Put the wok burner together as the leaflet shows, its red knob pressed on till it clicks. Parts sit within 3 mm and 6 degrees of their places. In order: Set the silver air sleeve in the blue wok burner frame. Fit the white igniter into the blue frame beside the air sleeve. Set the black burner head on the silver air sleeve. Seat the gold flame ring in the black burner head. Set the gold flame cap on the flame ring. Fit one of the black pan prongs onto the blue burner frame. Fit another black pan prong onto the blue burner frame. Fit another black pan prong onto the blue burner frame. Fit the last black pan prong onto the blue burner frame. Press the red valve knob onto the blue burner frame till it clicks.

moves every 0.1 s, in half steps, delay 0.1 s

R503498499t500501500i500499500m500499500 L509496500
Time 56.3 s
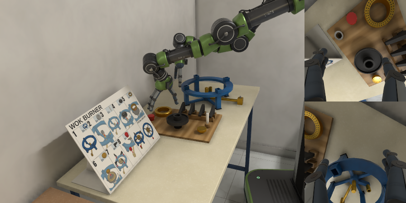C524 R532649647490600500497500600126t500425646i512574647m488574647e623600656 L506649565492600503590506544126t500575645i512426647m488426647e577561549

R504496502t500509500i500491500m500491500 L505496498501498503500e516532499
R504494506501498503500t500512500i500488500m500488500 L509492495503494508500e544588491
R502492510500498504500t500511500i500489500m500489500 L514490493503492512500
R504492511499498506500t500510499i500490499m500490499 L518488490504490515500
R504492511499498506500t500511500i500489500m500489500 L518486490503488517500
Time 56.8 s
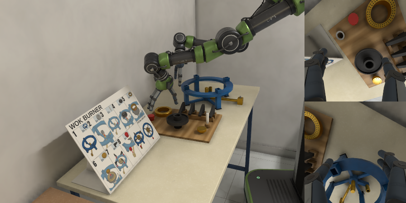C524 R532648647489599500496500600106t500438646i512561647m488561647e624600656 L506648564488599504588509546126t500575645i512426647m488426647e581571548

R505490513498496508500t500511500i500489500m500489500 L514486489505488518500
R505482527500494515500t500512500i500488500m500488500 L515480483510478527500
R507472543498490523500t500511500i500489500m500489500 L521468468515468533500
R509462557497486530500t500511500i500489500m500489500 L533446447525454536500
R510456564496484533500t500511500i500488500m500488500 L546420424536446532500
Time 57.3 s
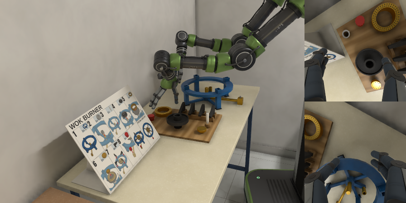C524 R532645652480598498493500600072t500455646i512544647m488544647e626602658 L508645561472596507579519558126t500575645i512426647m488426647e595590545

R510458560497484530500t500504500i500497500m500497500 L553402408541442525500
R508466550497488525500t500515497i500489498m500489498 L555394400544444520500
R505478533499492517500t500505500i500495500m500495500 L554392397541448517500
R502488519t500515497i500488498m500488498 L553392394537454515500
Rt500498501i500500501m500500501 L553392394533458515500
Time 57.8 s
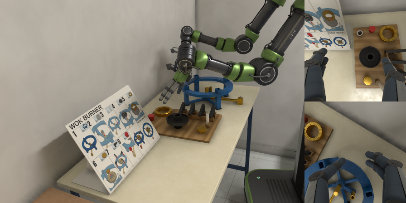C524 R533639661464593494484500599046t500469645i512532646m488532646e632605662 L517627544453587516551511586126t500575645i512426647m488426647e613604534

L553392394526462514500
L554390397519462515500
L552392401515464516500
L547404412510466518500
L540422428508470517500
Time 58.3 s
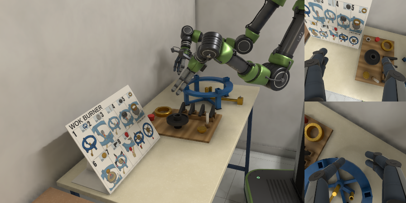C524 R533638662463593494484500599047t500467645i512532647m488532647e633605663 L526607525441579516527501596126t500575645i512426647m488426647e622608526

L529446452505478513500
hold
L509484489500494504500
hold
hold
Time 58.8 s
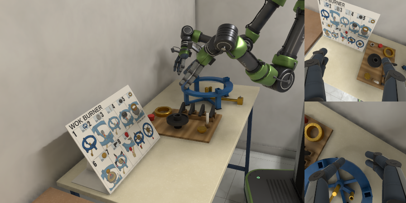C524 R533638662463593494484500599048t500467645i512532647m488532647e633605663 L530598517434574510515500599126t500575645i512426647m488426647e626609523

L502498501
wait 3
R504498502 L504498502
hold
hold
B500501500
B500504499
B501510497
B502517495
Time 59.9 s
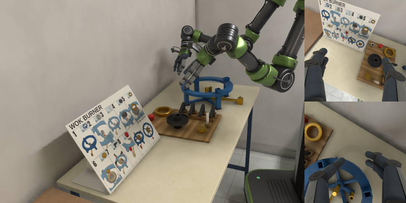C524 R533638662463593494484500599048t500467645i512532647m488532647e633605662 L530598516434574510515500599126t500575645i512426647m488426647e626609523

B502524493
B502530491
B503536489
B504541488
B505546487
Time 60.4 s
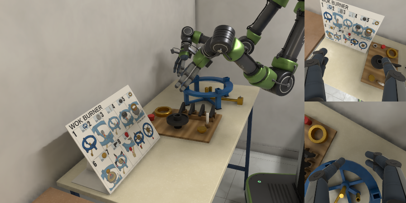C524 R532638652463593495487500599048t500467645i512532647m488532647e631605648 L524598507434574512518500598126t500575645i512426647m488426647e619609509

B505551485
B505555483
B506559482
B506563482
B507566481
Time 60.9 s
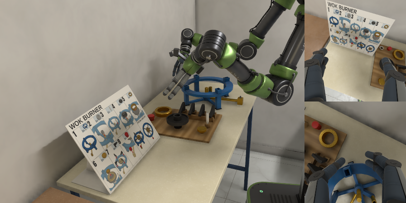C524 R528638637463593497492500600048t500467645i512532647m488532647e628605629 L514598492435574515523500597126t500575645i512426647m488426647e610609491

B507568480
B507570479
B507571479
B507572479
B507572479
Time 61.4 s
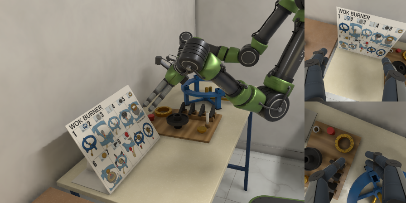C524 R523638614463593500499500600048t500467645i512532647m488532647e621605599 L497598471436574520530500595126t500575645i512426647m488426647e593609463

B507572478
B507570479
B507569480
B507566481
B507564481
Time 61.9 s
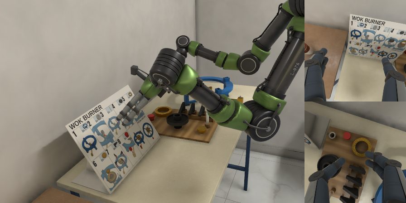C524 R515638591463593503507500600048t500467645i512532647m488532647e612605570 L479598450438574525537500593126t500575645i512426647m488426647e574609436

B506560482
B505557483
B505552484
B505548486
B504543487
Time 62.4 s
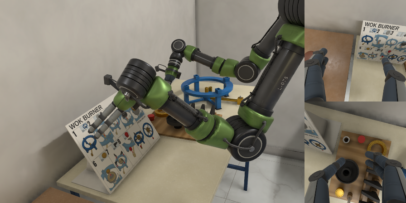C524 R507638573463593505513500599048t500467645i512532647m488532647e603605545 L463598434440574529543500590126t500575645i512426647m488426647e557609414

B503538489
B503531490
B502525493
B502519494
B501513496
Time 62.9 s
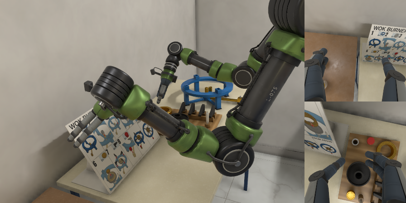C524 R502638562463593506517500599048t500467645i512532647m488532647e597605531 L452598425441574531546500589126t500575645i512426647m488426647e545609402

B501507498
hold
R504498502
hold
hold
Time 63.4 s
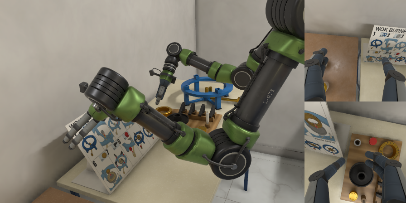C524 R501638560463593507517500598048t500467645i512532647m488532647e595605528 L450598424441574531547500588126t500575645i512426647m488426647e543609399

hold
hold
R503506499e497504501 L503506499e497506501
R503520499e497520501 L502520501e497520501
R504540502e497538501 L504538502e499538502
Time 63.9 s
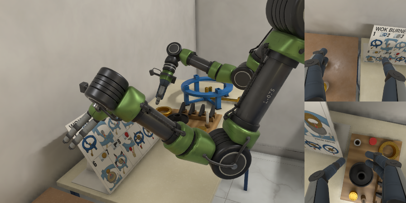C524 R501639560463593507517500598048t500467645i512532647m488532647e595606528 L450599424441574531547500588126t500575645i512426647m488426647e543610399

R502556501e497550501 L504554502e502552501
R502564501e497556501 L503562499e502558501
R502560501e497558501 L503560499e500558500
R503546499e497552503 L503546499e496552500
hold
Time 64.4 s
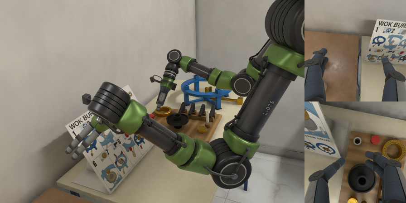C524 R501648561463593506517500598048t500467645i512532647m488532647e595614528 L450608424441574531547500588126t500575645i512426647m488426647e544618399

hold
hold
hold
hold
R487508505501496498500
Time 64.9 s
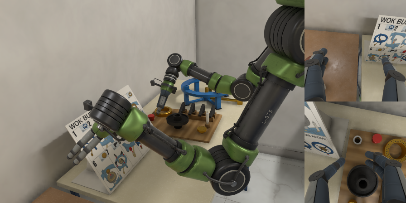C524 R501651560463593507517500598048t500467645i512532647m488532647e595619528 L450611424441574531547500588126t500575645i512426647m488426647e543622399

R468518512500490496500
R442532522499482493500
R423542529499478493500
R422542530499476493500
R434536525499480493500
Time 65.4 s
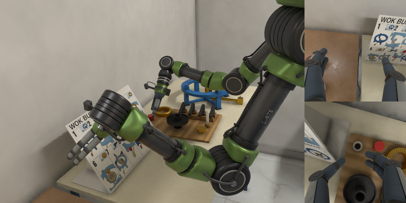C524 R492657564466594503509500600048t500467645i512532647m488532647e588613532 L450611424441574531547500588126t500575645i512426647m488426647e543622399

R458522516500486496500
hold
hold
hold
hold
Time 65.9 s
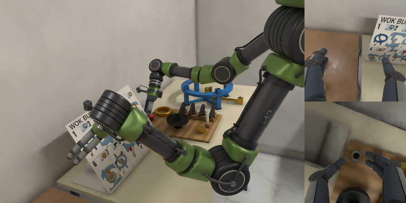C524 R485660566469595500501500600048t500467645i512532647m488532647e577602538 L450611424441574531547500588126t500575645i512426647m488426647e543622399

hold
R500530500
R500558500
R502574501
R503568499
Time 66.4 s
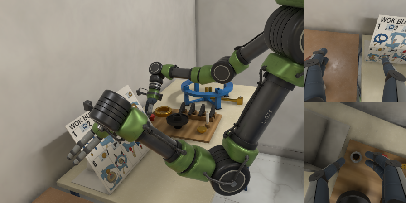C524 R485665566469595500501500600048t500467645i512532647m488532647e576601538 L450611424441574531547500588126t500575645i512426647m488426647e543622399

R504550500
R504536500
R503520499
hold
hold
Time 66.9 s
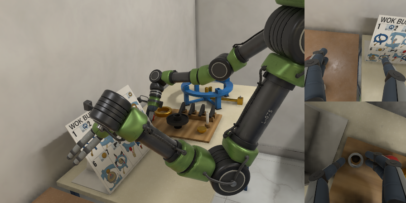C524 R485674566469595500501500600048t500467645i512532647m488532647e574597540 L450611424441574531547500588126t500575645i512426647m488426647e543622399

Rt500504500i500495500m500495500
Rt500505500
Rt500505500i500494500m500494500
Rt500505500i500494500m500494500
Rt500505500i500494500m500494500
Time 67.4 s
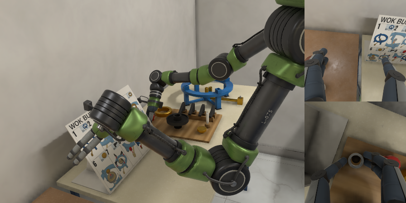C524 R484674566469595500501500600038t500472646i512527647m488527647e574597540 L450611424441574531547500588126t500575645i512426647m488426647e543622399

Rt500505500i500494500m500494500
Rt500505500i500494500m500494500
Rt500501499i500499499m500498499
Rt500505498i500496498m500496498
Rt500510496i500493497m500493497
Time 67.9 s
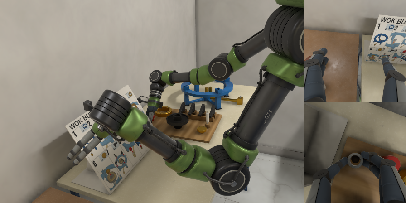C524 R485674566469595500501500600030t500475645i512522647m488523647e574597540 L450611424441574531547500588126t500575645i512426647m488426647e543622399

Rt500512496i500492497m500491497
Rt500511497i500492498
hold
hold
hold
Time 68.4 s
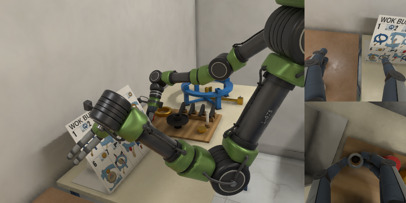C524 R485675566469595500501500600028t500477645i512521646m488522647e574597540 L450611424441574531547500588126t500575645i512426647m488426647e543622399

hold
R504496500
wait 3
R509476504
R518456513500504500500
R542438533500512500500
R568430553500520500500
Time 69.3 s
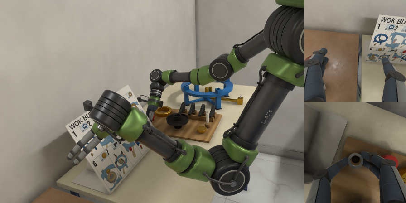C524 R485672567469595500501500600028t500477645i512521646m488522647e575599539 L450611424441574531547500588126t500575645i512426647m488426647e543622399

R593432571500528500500
R605438583500532500500
R612446591500536500500
R615452595500536500500
R617458595500538500500
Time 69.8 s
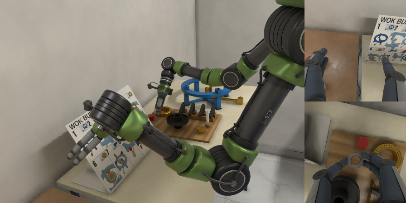C524 R502660581469595506521500598028t500477645i512521646m488522647e591612540 L450611424441574531547500588126t500575645i512426647m488426647e543622399

R619460596500538500500
R619464596500538500500
R619466596500538500500
R619466596500538500500
R621470597501538498500
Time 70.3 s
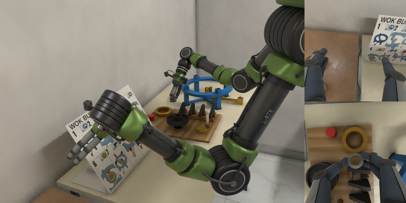C524 R522653598471595513541500591028t500477645i512521646m488522647e601615542 L450611424441574531547500588126t500575645i512426647m488426647e543622399

R620470599501538498500
R620474599501538498500
R620476599500538500500
R620480599500538500500
R620486599500538500500
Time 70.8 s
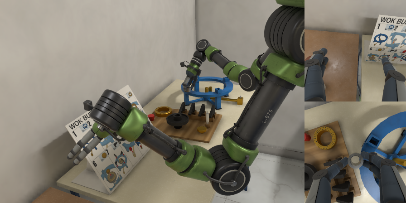C524 R544648617475595519562500578028t500477645i512521646m488522647e610616547 L450611424441574531547500588126t500575645i512426647m488426647e543622399

R619494596501538498500
R615508595501536498500
R609522588501534498500
R587540570500528500500
R563548549502520501500
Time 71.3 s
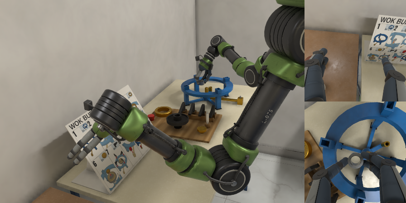C524 R566648635481595524579500561028t500477645i512521646m488522647e618615553 L450611424441574531547500588126t500575645i512426647m488426647e543622399

R536540527
hold
hold
R503502499
hold
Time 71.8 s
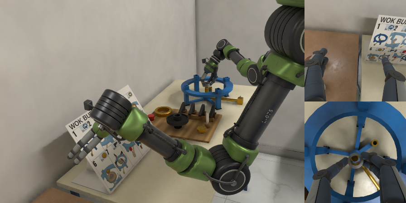C524 R574655642483595526584500554028t500477645i512521646m488522647e621614554 L450611424441574531547500588126t500575645i512426647m488426647e543622399

hold
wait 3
R500498496
hold
R499498497
hold
